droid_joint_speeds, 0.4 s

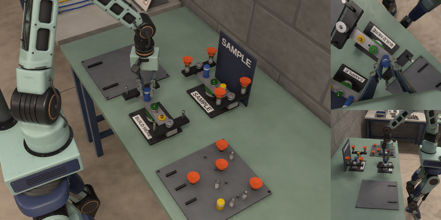R joints -54 27 -42 121 28 42 115, 413 131 979, 0 0 -100, -86 51 0, 23. Torso joints 416. Base. Camera 32 -833 1935, 30 63 -72, 90 -43 0

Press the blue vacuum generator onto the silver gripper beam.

[-0.07, -0.09, -0.07, 0.01, -0.09, 0.06, 0.07, 0.91, 0.001, 0.000, 0.000, 0.000]
